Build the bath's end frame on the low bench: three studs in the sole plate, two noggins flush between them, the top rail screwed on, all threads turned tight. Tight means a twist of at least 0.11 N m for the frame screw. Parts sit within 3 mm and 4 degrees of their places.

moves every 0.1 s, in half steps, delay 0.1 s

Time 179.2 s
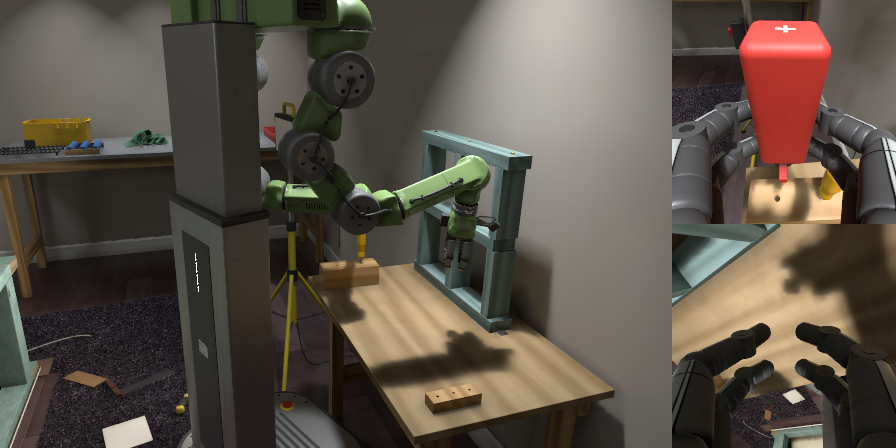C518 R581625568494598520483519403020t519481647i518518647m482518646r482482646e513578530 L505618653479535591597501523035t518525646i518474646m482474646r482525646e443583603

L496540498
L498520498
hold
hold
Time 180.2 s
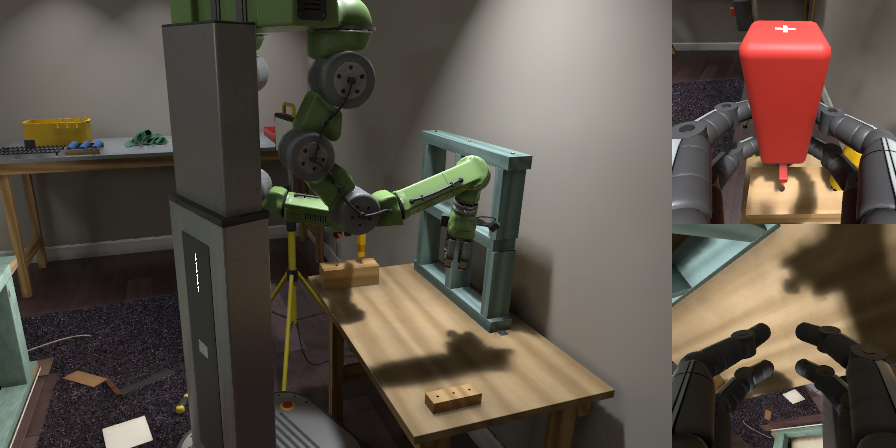C518 R581625568494598520483519403020t519481647i518518647m482518646r482482646e513578530 L504626652478535591597500524035t518525646i518474646m482474646r482525646e444584603

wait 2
L498500500
L498506500
L500508500500500502500
L498510498
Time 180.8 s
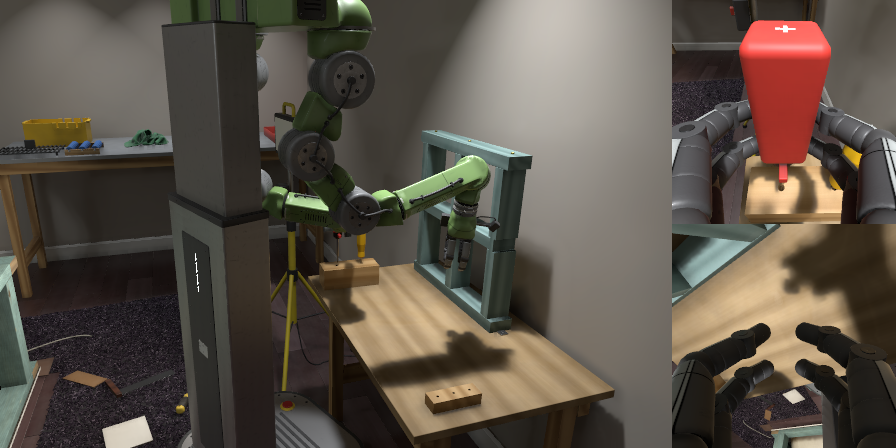C518 R581625568494598520483519403020t519481647i518518647m482518646r482482646e513578530 L505627652478535591597501524035t518525646i518474646m482474646r482525646e445585603

L496510498
L498510498
L498508498
L498508500
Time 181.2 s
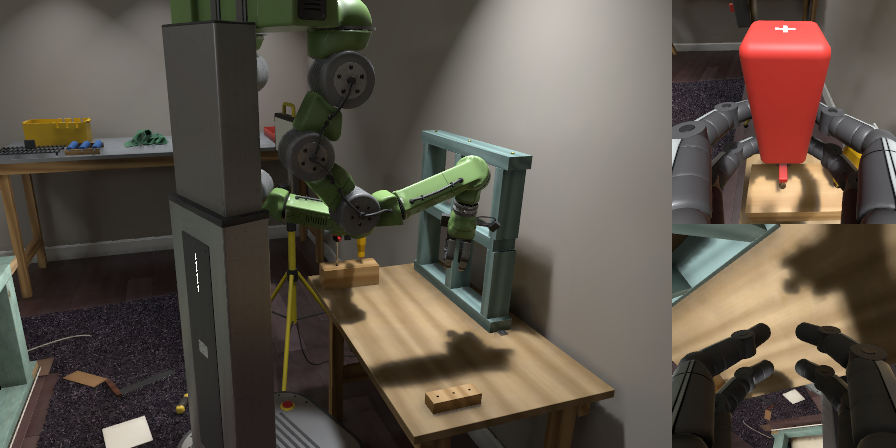C518 R581625568494598520483519403020t519481647i518518647m482518646r482482646e513578530 L505629652477535591597501524035t518525646i518474646m482474646r482525646e446585603

L498506500t501470486i499539481m499539481r499460479
Li499539481m499539481r499460479
Li499539481m499539481r499460479
Li499540481m499539481r499459479
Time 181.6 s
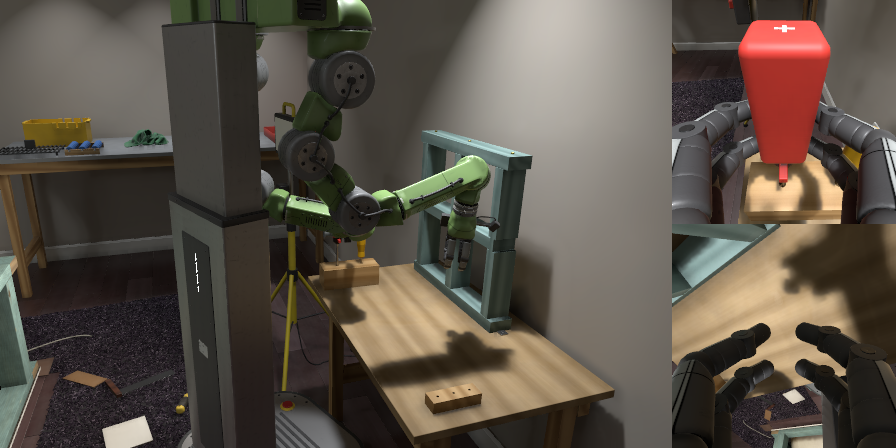C518 R581625568494598520483519403020t519481647i518518647m482518646r482482646e513578530 L505630652477535591597501524035t519525646i518474646m482474646r482525646e446585603

Li499540481m499539481r499459479
L498508498i499540481m499539481r499459479
L498524498i499540481m499539481r499459479
L500538498i499540481m499539481r499459479
L500548498i499540481m499539481r499459479
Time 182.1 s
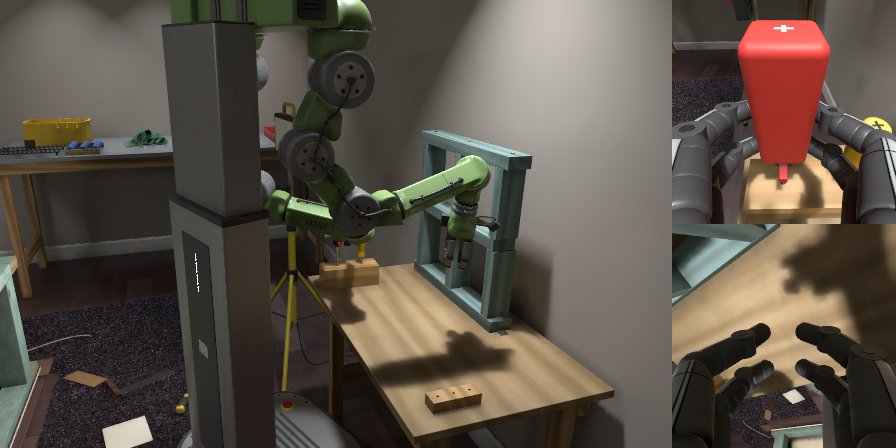C518 R581625568494598520483519403020t519481647i518518647m482518646r482482646e513578530 L504634652477535591597501524035t519525646i518473646m482474646r482525646e446586603

L498548498i499540481m499539481r499459479
L498540500t500472487i499538483m499537483r499461481
L498526498t500486495i499520494m499519494r499480493
L498510498t500501500i500501500m500501500r500500501
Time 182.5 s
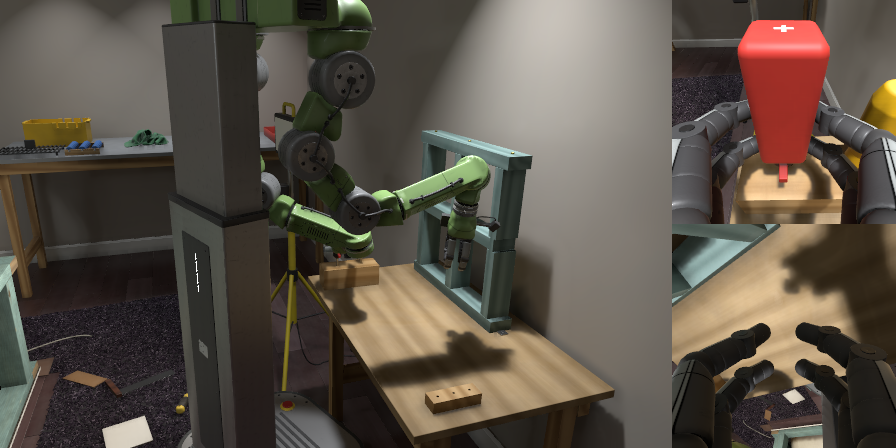C518 R581625568494598520483519403020t519481647i518518647m482518646r482482646e513578530 L505644652477534591597502524035t519525646i518473646m482474646r482525646e450587602

Li500499500m500499500r500501500
L498500500500500500500t500501500i500499500m500499500r500501500
Lt500501500i500499500m500499500r500501500
Lt500503500i500498500m500498500r500502500
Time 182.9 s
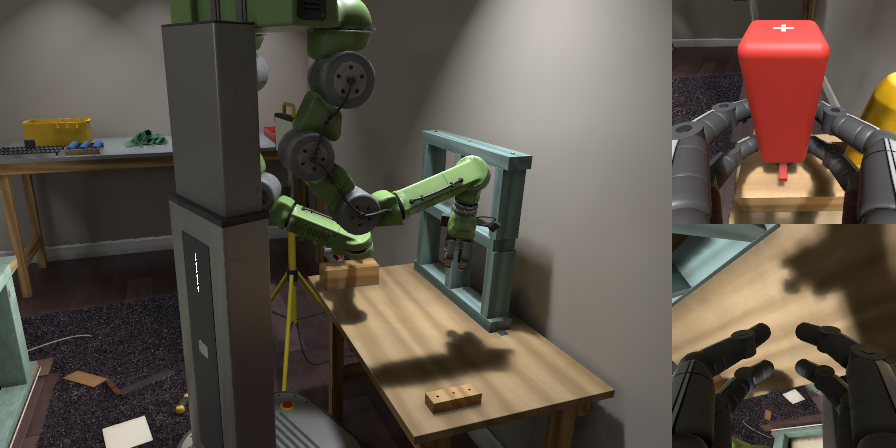C518 R581625567494598520483519403020t519481647i518518647m482518646r482482646e513578530 L505645652477534591597501524041t519527646i518471646m482471646r482528647e451587602

Lt500510500i500491500m500491500r500510500
Li500490500m500490500
Li500494500m500494500r500507499
Lt499502500i500499500
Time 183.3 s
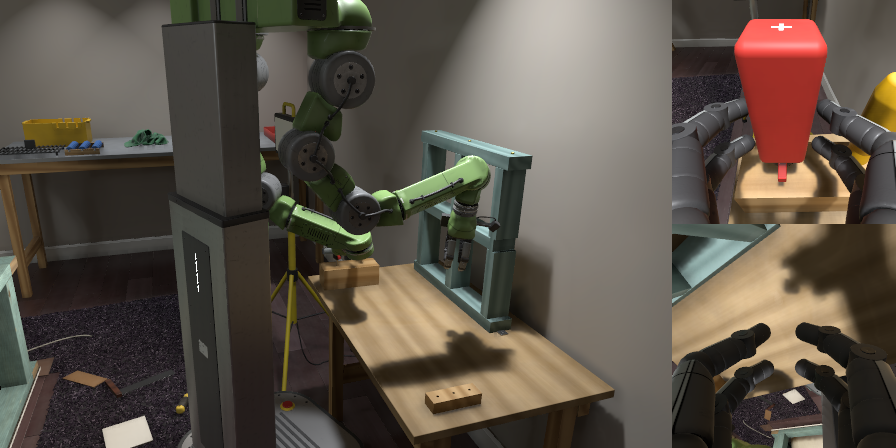C518 R581625567494598520483519403020t519481647i518518647m482518646r482482646e513578530 L505645652477534591597502524058t519537646i518462646m482463646r482537647e451588602

hold
hold
L503498482
L507498462t500503500i500497500m500497500r500503500
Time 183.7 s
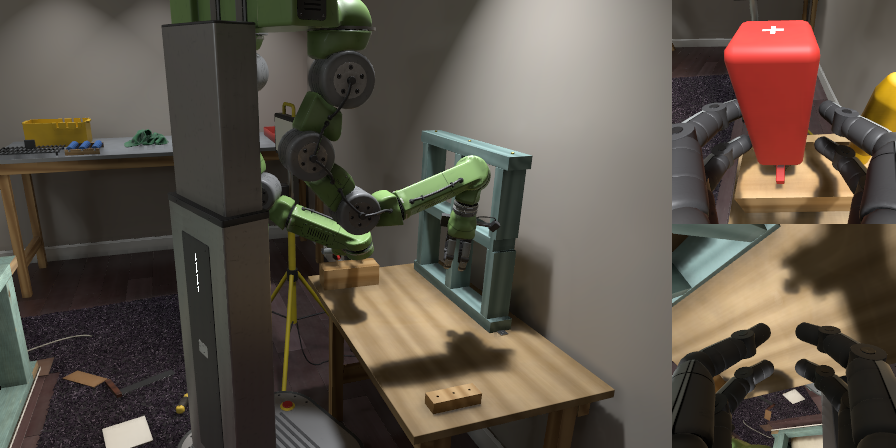C518 R581625567494598520483519403020t519481647i518518647m482518646r482482646e513578530 L505645651477534591597502524058t518537646i518463646m482463646r482537646e451588602

L512500447t500508500i500492500m500492500r500508500
L513496443
L510482453
L507468468
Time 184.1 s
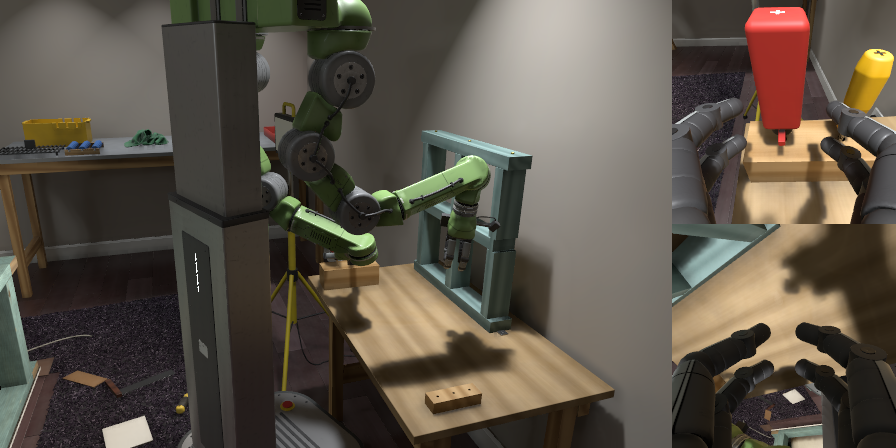C518 R581625567494598520483519403020t519481647i518518647m482518646r482482646e513578530 L507644640477534591597501523072t518544646i518456646m482456646r482544646e455587600

L501466488
L498470504
L498482506
hold
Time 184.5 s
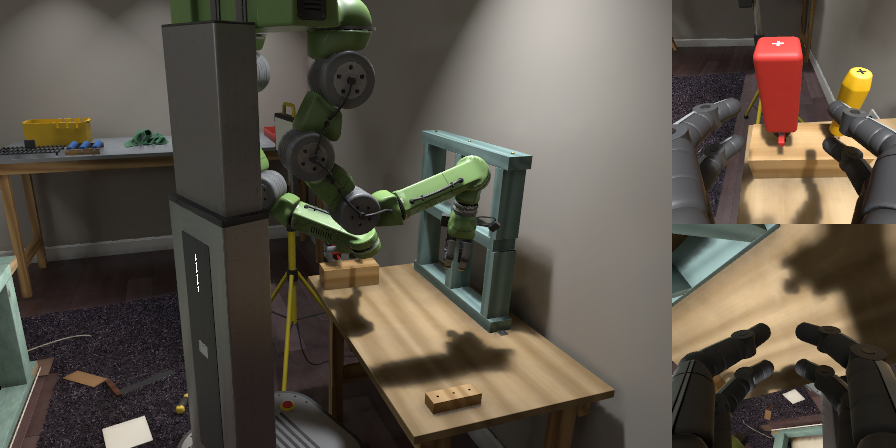C518 R581625567494598520483519403020t519481647i518518647m482518646r482482646e513578530 L508637638477535591597502524073t518545646i518455646m482455646r482545646e454585600

hold
hold
hold
hold
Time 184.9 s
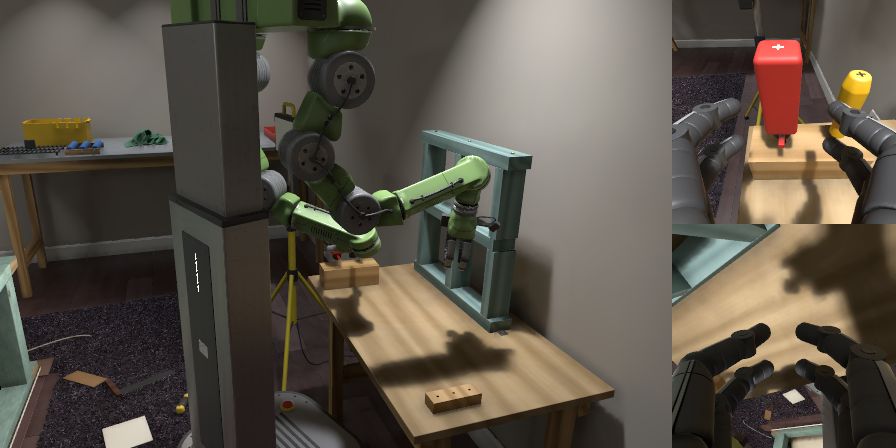C518 R581625567494598520483519403020t519481647i518518647m482518646r482482646e513578530 L508637638477534591597502524073t518545646i518455646m482455646r482545646e454585600

hold
hold
L498498500
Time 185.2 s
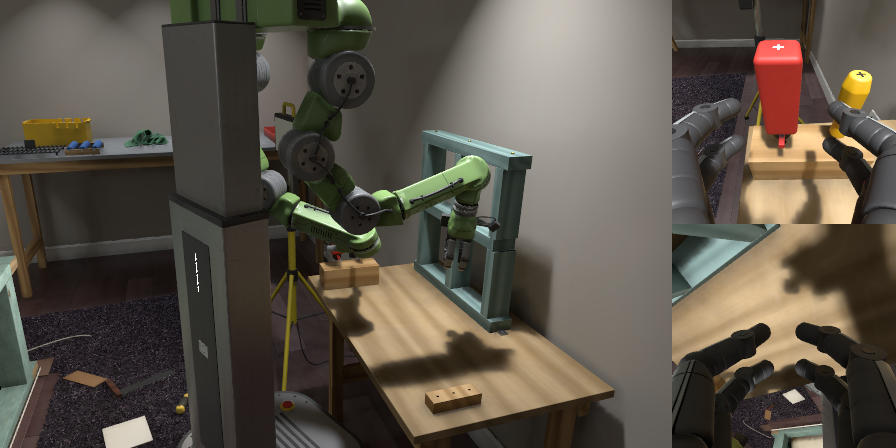C518 R581625567494598520483519403020t519481647i518518647m482518646r482482646e513578530 L508637638477534591597502524073t518545646i518455646m482455646r482545646e454585600

done
